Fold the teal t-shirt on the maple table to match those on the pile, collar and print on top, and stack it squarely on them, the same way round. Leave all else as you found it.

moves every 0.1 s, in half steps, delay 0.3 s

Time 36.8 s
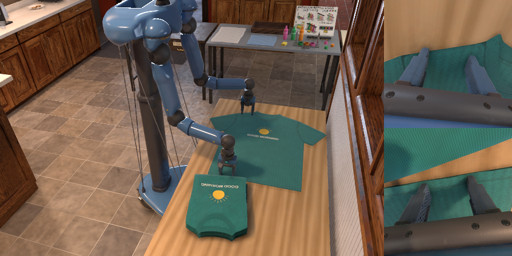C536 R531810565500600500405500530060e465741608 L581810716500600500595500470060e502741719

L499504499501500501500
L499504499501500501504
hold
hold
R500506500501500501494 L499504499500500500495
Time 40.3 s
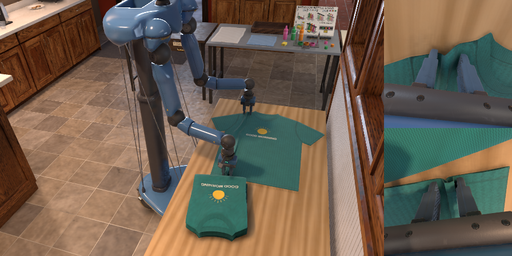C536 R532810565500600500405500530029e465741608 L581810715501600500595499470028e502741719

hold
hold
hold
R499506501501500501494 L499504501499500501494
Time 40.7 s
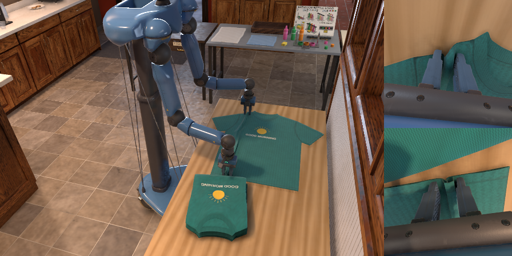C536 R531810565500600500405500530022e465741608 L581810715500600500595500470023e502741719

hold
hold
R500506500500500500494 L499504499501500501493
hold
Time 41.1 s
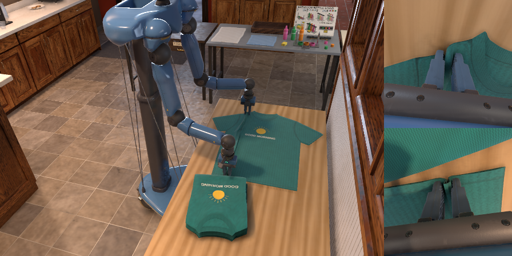C536 R531810565500600500405500530017e465741608 L581810715500600499595500470017e502741719

R497506500
R497506500501500501494 L497504500500500500495
R499506501501500501494 L497504500500500500495
hold
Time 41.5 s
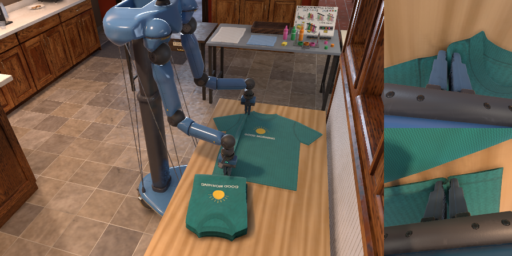C536 R532810565501600500405501530011e465741608 L581810715500600500595500470010e502741719

hold
hold
R499506501500500500490
hold
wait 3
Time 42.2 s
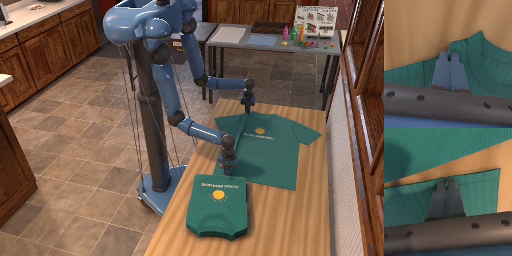C536 R532810565501600500405501530005e465741608 L581810715501600500595499470004e502741719

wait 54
R500498500 L500496500
R501490499 L501488501
R503482497 L503482500
R506476497499500499500 L506478500500500497500
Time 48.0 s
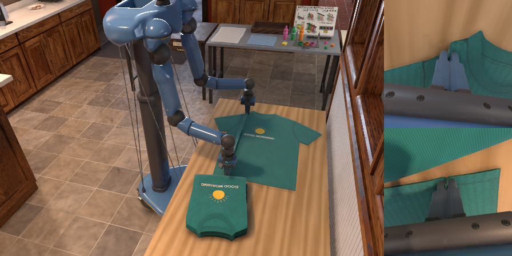C536 R532810565501600500405501530004e465741608 L581810715500600500595499470004e502741719

R506472497498500496500 L506474500
R506472497 L506472500500500497500
R508470497499500499500 L508468500498500496500
R510468495497500497500 L508468497
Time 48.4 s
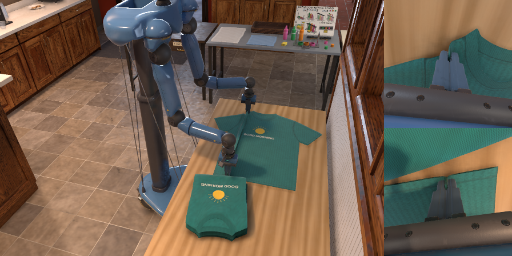C536 R533806564501600500405501530004e465741608 L582806715501600500595499470004e501741719

R511466494498500496500 L510466498500500497500
R513464495501498496500 L513464498498500496500
R515462495498498496500 L513464495498500496500
R514462494497500494500 L513462495498500496500
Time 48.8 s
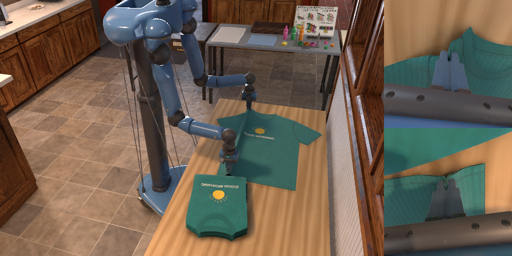C536 R534799563504600498405504530004e465741608 L584799715503600499595496470004e502741719

R515462495498500493500 L517460496498500493500
R518460495498500493500 L518460495498498493500
R521458492498500493500 L520460493498500493500
R522458493498500493500 L521458495497500492500
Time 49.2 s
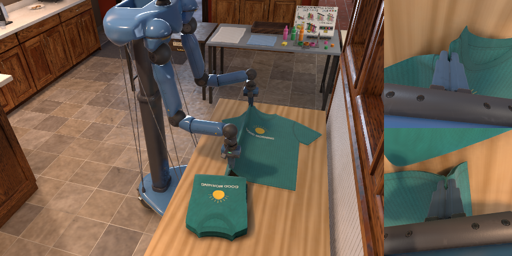C536 R538790562508600498405508530004e467741607 L587790714507600498595492470004e503740719

R522458493497500492500 L522458493497500492500
R524460492497500492500 L524460492498500493500
R524460492498500493500 L524460492498500493500
R527460492498500493500 L525460493497500492500
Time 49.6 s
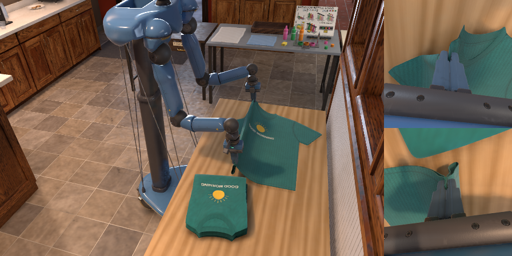C536 R543781561513599496405514530004e469740605 L591781713513599496594486470004e506740719

R527460492497500492500 L525460493497500492500
R527462492497500492500 L525460493498500493500
R524464492498500493500 L524464492497500494500
R525464490498500493500 L525464493497500494500
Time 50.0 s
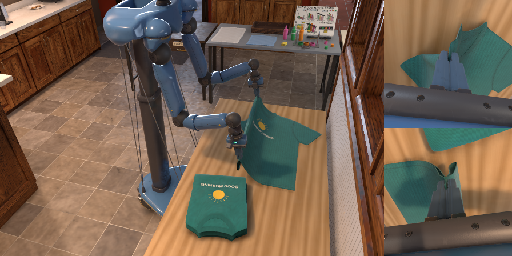C536 R548772559519598494406519530004e473739603 L597772711519598494593480471004e510739718

R527464492497500494500 L525464493498500493500
R527466492497500494500 L524466492498500493500
R525470490498500493500 L524470492500500494500
R524472492498500493500 L525472493498500496500
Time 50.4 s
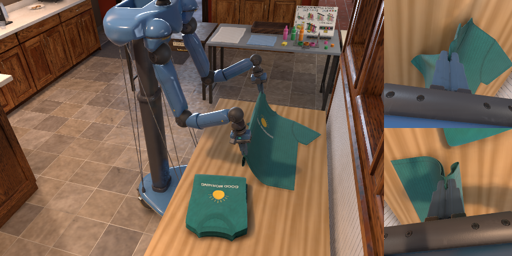C536 R554764557524597493408525529004e478737600 L603764709524597492592475471004e515737718

R524472492 L525472493498500496500
R522474493498500496500 L521474495498500496500
R521476492498500496500 L520476493498500496500
R520478493498500496500 L518480495498500496500
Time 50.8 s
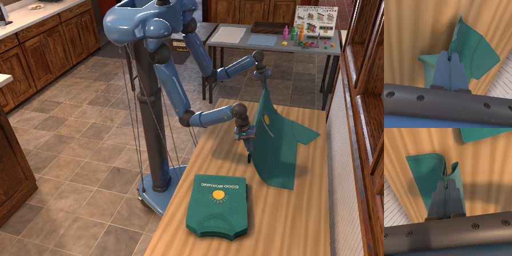C536 R560757555528596491409529529004e483735598 L608757707527596491591471471004e521735717

R518480495498500496500 L518480495498500496500
R515484495498500496500 L515482495498500496500
R514484494498500496500 L514484497
R513488495 L511486497500500497500
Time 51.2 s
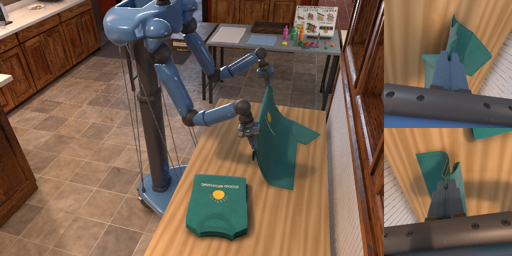C536 R565752554530595491410532529004e486733596 L613752706530595490590468471004e524733717

R507492498 L507492498
hold
hold
hold
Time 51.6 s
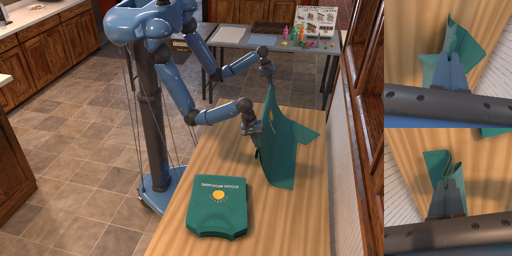C536 R568750553532594490410533528004e488732595 L616749705532594490590466472004e527732716

hold
hold
L499498501
hold
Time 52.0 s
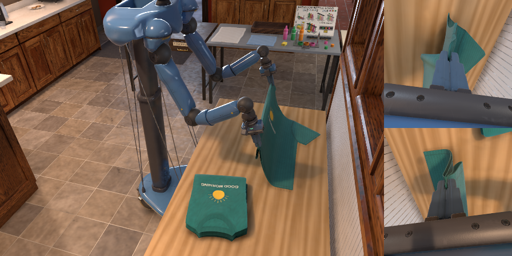C536 R568749553532594490410534528004e488732595 L616749705532594490590466472004e527732716

hold
hold
hold
hold
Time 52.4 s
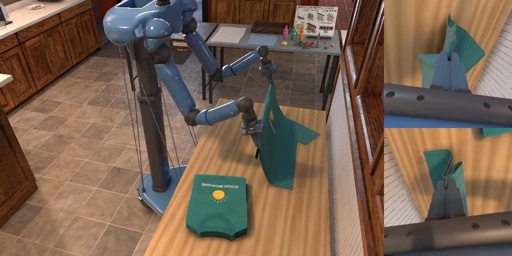C536 R568749553532594490410534528004e488732595 L616749705532594490590466472004e527732716

hold
hold
hold
hold
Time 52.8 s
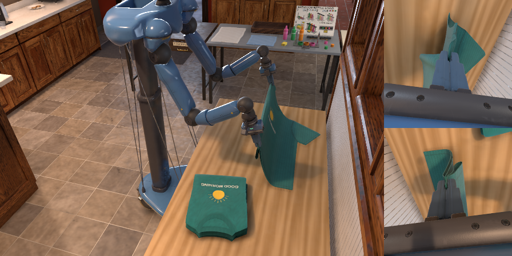C536 R568749553532594490410534528004e488732595 L616749705532594490590466472004e527732716

R494506500 L493506502
R490512502 L490512502
R489514503500500500500 L489514503
R486514503 L487514505501500501500
R485516505 L483516506
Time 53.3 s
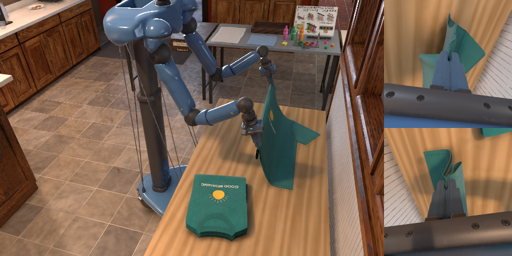C536 R567750553532594490410533528004e487732595 L615750705532594490590466472004e525733717

R483516504500500503500 L483518506
R479518505 L480518507500500503500
R478518507 L478516507
R475518507501500501500 L475518510
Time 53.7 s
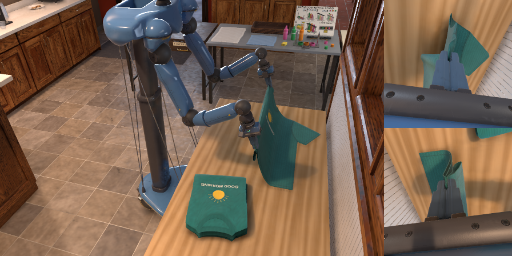C536 R564754554531594490410533528004e484734597 L612754706531594490590467471004e521734717

R471518508 L472518510501500501500
R469518510500500503500 L469518510
R468520511 L468518511500500503500
R468520511 L468520511
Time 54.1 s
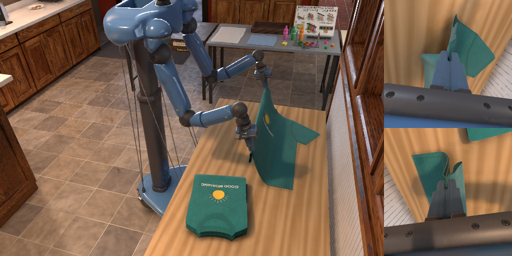C536 R559758555530595491409531529004e479736599 L607758708530595490590468471004e516737718

R466522510500500503500 L466522510500500503500
R468524508 L466524510
R468526508500500503500 L468526511503500503500
R466528510 L468528511
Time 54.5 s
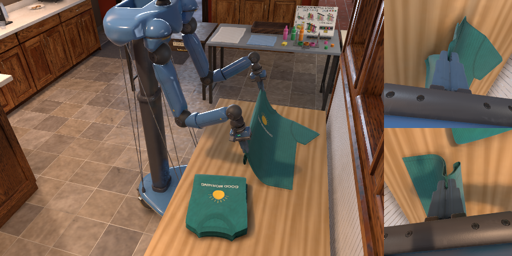C536 R552763558528596491409530529004e473739603 L600763710528595491591470471004e509739719

R466530510501500501500 L468530511500500503500
R466530510 L466530510
R468530511500500503500 L466530510500500503500
R468532511 L466532510
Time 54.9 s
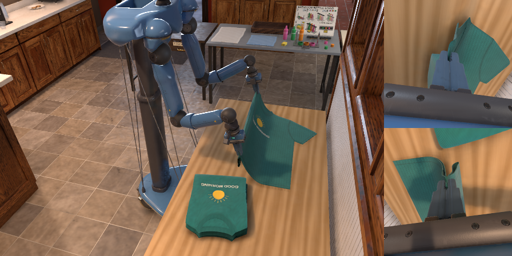C536 R545769560526596492408528529004e466741607 L593769712526596492592472471004e501741719

R466532510500500503500 L468532511501500501500
R466532510500500503500 L467532513503498503500
R466532510500500503500 L465532511
R466532510 L466532510500500503500
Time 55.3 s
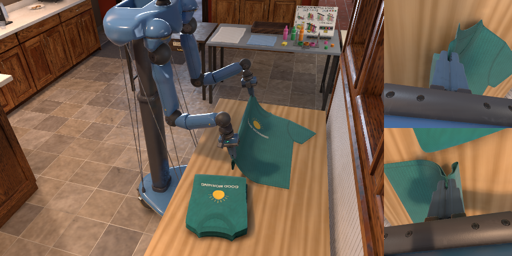C536 R537777563525597492408526529004e459742611 L585776714524597492592474471004e493742720

R466532510500500503500 L468534511
R469532510 L469534510500500503500
R469534510500500503500 L469532510502500504500
R469534510502500504500 L469532510
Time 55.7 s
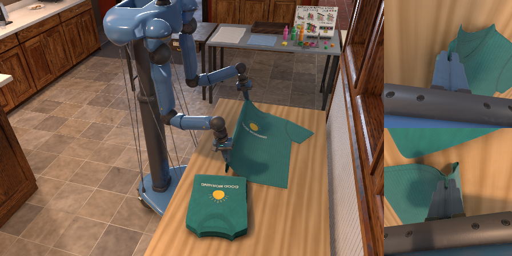C536 R530784565523597493407524529004e453742616 L578784717523597493593476471004e485742720

R471530508 L469532510501500501500
R471530508501500501500 L472530510501500501500
R471528508 L472528510500500503500
R472526510500500503500 L473526508500500503500
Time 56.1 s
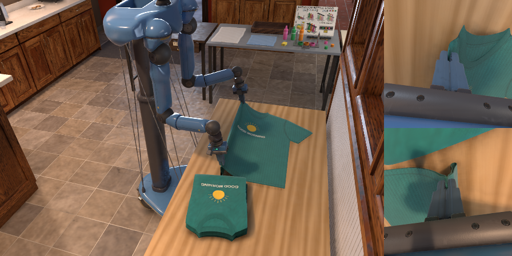C536 R523791567520598493407521529004e448742620 L571791719521598493593478471004e479742719

R473526508 L473526508501500501500
R475524507500500503500 L475524510501500501500
R475520507 L473520508
R473520508 L475518507501500501500
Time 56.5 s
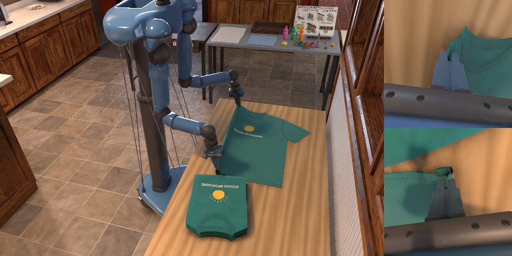C536 R517798569519598494407520529004e443742623 L565798721519598494593480471004e473742719

R476518508 L476518508
R478516507500500503500 L476516508501500501500
R479514505 L478514507
R480512507 L482514505
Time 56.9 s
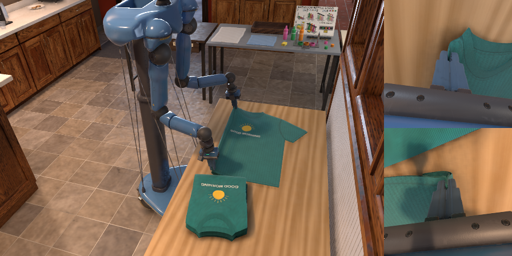C536 R511803571518598494406519530004e440741627 L559803723518598494594481470004e469741718

R483512506 L483512506500500503500
R485510505 L483510506
R486508503 L487508505
R490504502 L492504503
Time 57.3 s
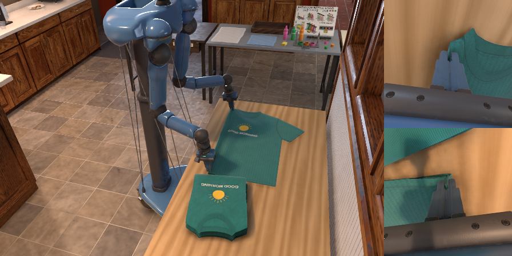C536 R507806572517598494406518530004e438741629 L555806724517598495594482470004e465741717

hold
R500500500
hold
hold
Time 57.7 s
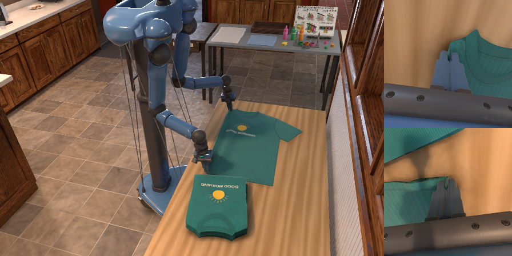C536 R504807573517598494406518530004e437740631 L552807725516599495594483470004e464740717

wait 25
R500500500501500501512 L500500500500500500512
hold
hold
hold
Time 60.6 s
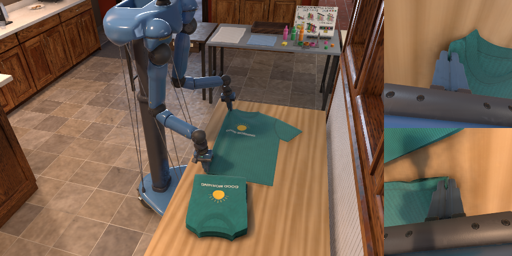C536 R505807573517598495406518530004e437740630 L552807725516599495594483470004e464740717

hold
hold
hold
hold
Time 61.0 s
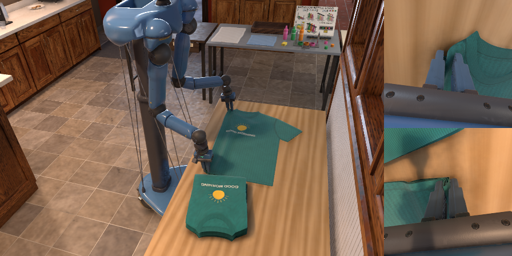C536 R505808573516599495406517530016e437740630 L552807725516599495594483470016e464740717

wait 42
R497500500500500500509 L499500501500500500509
R493500502 L493498502
R490498502500500503518 L490498502500500503518
R489498503502500504500 L489498503502500504500
R489498503502500504516 L489498503502500504509
R489496503502500504500 L489498503502500504500
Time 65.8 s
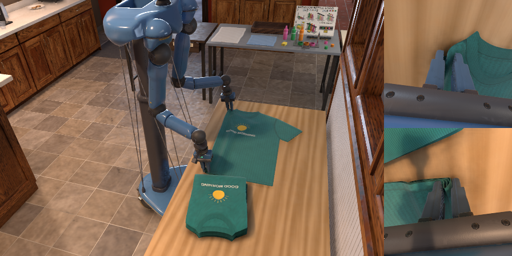C536 R504808573516599495406517530019e437740631 L551807725516599495594483470026e463740717

R490494505502500504507 L490496505502500504507
R492494503502500504500 L489494503502500504500
R492492503502500504507 L490492502502500504506
R490488502502500504500 L492486503502500504500
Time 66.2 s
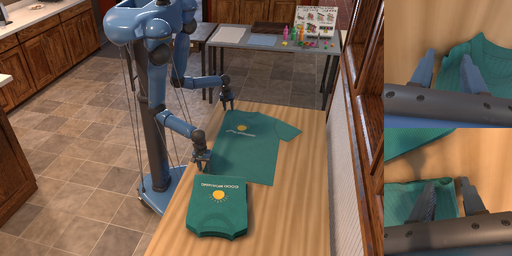C536 R501807574513599496406513530048e436740631 L549807726513599496595487470049e463740716

R490484502502500504504 L492482503502500504504
R493480502500500506500 L492480503500500506500
R494476503500500506500 L494478500500500506500
R500474500502500504500 L500476500502500504500
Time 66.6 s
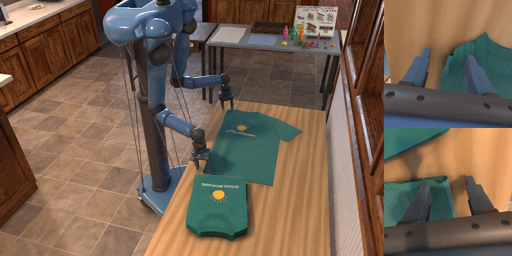C536 R499805574510600497405510530060e436740631 L547804727510599497595490470059e462740716

R507474498 L507472498502500504500
R515470495502500504500 L515470495
R518472495 L520472493500500503500
R513484495 L513484495
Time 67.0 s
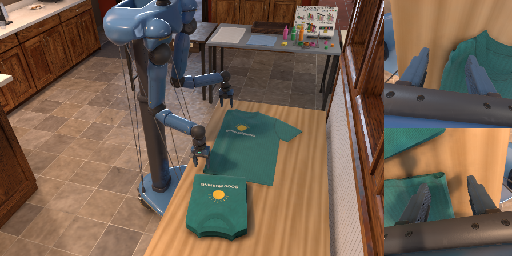C536 R499799575506600498405507530060e437740630 L546799727506600498595494470059e464740717

hold
hold
hold
hold
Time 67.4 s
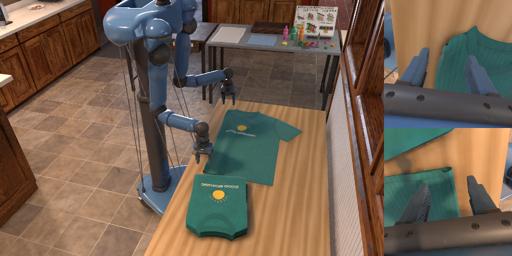C536 R502795574504600498405505530060e439741628 L549795726504600498595495470059e467741718

hold
hold
hold
R515488495 L515490495501500501500
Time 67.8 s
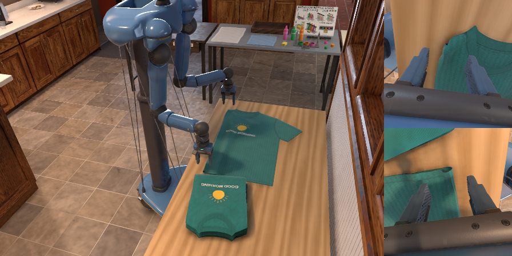C536 R501795574505600498405505530060e439741628 L549795726504600498595495470059e467741718

R531478490500500503500 L531480490
R541482488502500504500 L542482487500500503500
R549490485 L549488485502500504500
R559492480501500501500 L559492480
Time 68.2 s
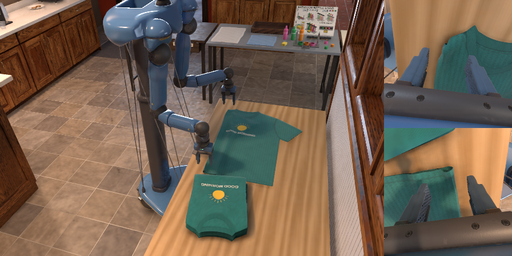C536 R504793573504600498405505530060e442742625 L551793725504600499595496470059e471742718

R566492479500500503500 L566492479500500503500
R571492478500500503500 L571492478
R575494477501500501500 L575494477
R574496476 L574496476500500500500
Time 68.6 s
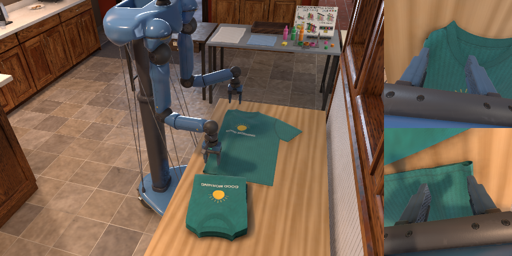C536 R515791569502600499405502530060e453742616 L563791721502600500595498470059e485743720

R570496477501500501500 L570496477501500501500
R563496482 L564498480
R556498483 L556498483
R550500484 L549498485
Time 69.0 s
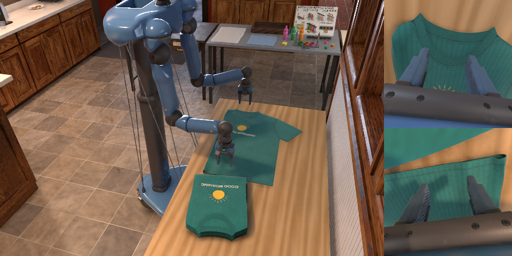C536 R532790564500600500405500530060e467740606 L580790716500600500595500470059e502741719

R546500485 L545500487
R542500487 L542502487
R542502487 L540502485
R539504487 L539502487
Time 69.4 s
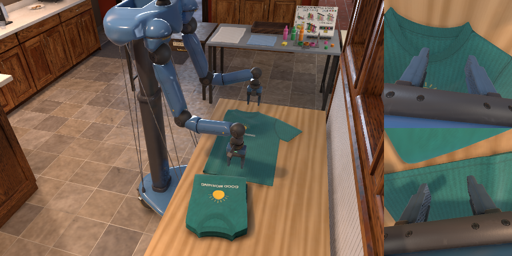C536 R544790560499600500405499530060e478737601 L592790712500600500595500470059e514737717

R535504489 L538504488
R534504490 L535506489
R532504492 L531504490
R531506490 L529506492
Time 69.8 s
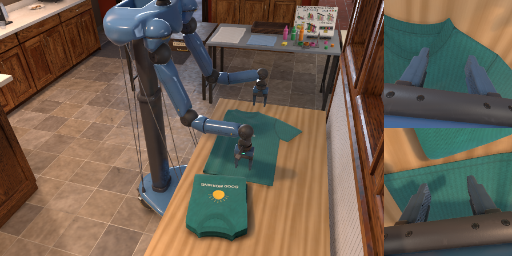C536 R553790557500600500405499530060e485733597 L601790709500600500595500470059e523734716

R525506490 L527506492
R524506492 L525506493
R522506493 L520506493
R511504497 L511504497
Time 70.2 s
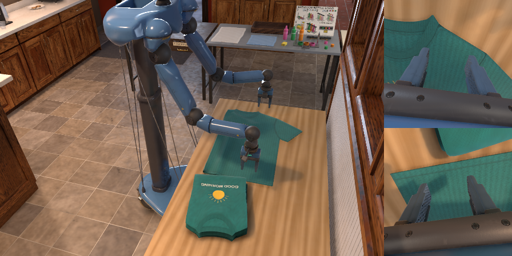C536 R560792555500600500405500530060e492730594 L608792707500600500595500470059e530730715

L504500498
hold
hold
R500504500 L497502500
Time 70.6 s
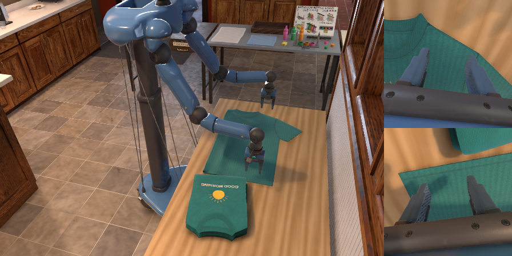C536 R564793554500600500405499530060e495728593 L612793706500600500595500470059e533728714

R501508499 L500508500
R500514500 L501514499
R499520501 L501520499
R499524501 L499526499
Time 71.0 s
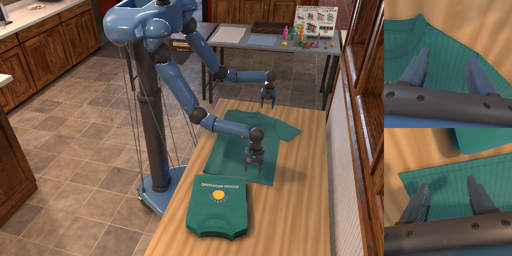C536 R564794554500600500405500530060e495728593 L612794706500600500595500470059e533728714

R500528500 L500528500
R500530500 L500530500
R499532501 L500532497
R499532501 L500532497
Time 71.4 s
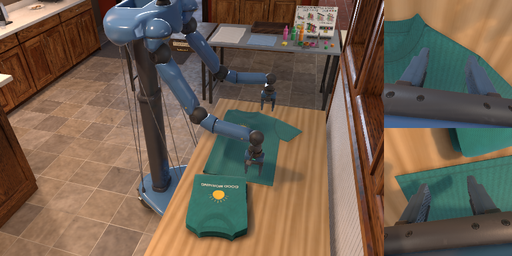C536 R564799554500600500405500530060e495727592 L612799706500600500595500470059e534727714

R500530500 L501530499
R500526500 L500526500
R499522501 L499520499
R499514501 L500514500
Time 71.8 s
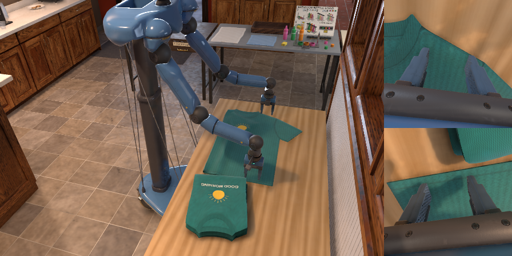C536 R564806554500600500405500530060e497726591 L612806705500600500595500470059e536726714

R500508500 L500508500
L500504500
hold
hold
